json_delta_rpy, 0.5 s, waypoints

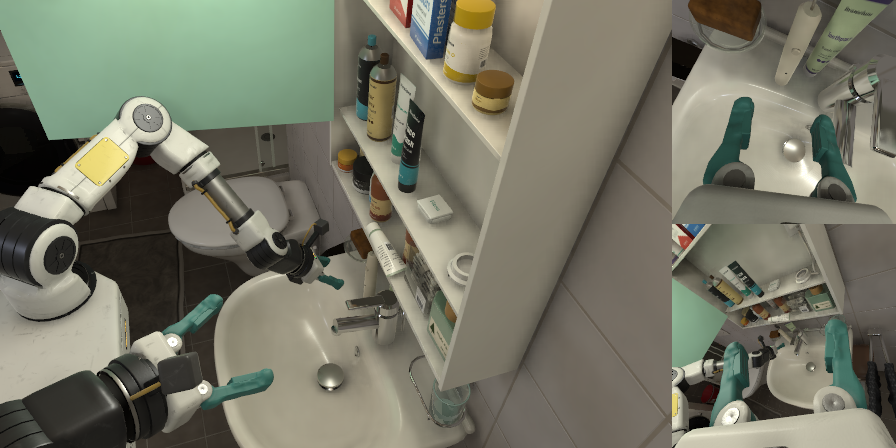R 325 -196 1466, 84 46 -29, 36 -87 -33, 72. L 553 240 1000, 69 11 -72, 15 -99 0, 54. Camera 327 -502 1913, 22 68 -70, 95 -30 1

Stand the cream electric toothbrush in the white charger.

{"right": {"position": {"x": 0.9, "y": 0.2, "z": -0.3}}, "left": {"position": {"x": 100.5, "y": 12.1, "z": -44.7}, "rotation": {"roll": 1.3, "pitch": -8.6, "yaw": -4.0}}}
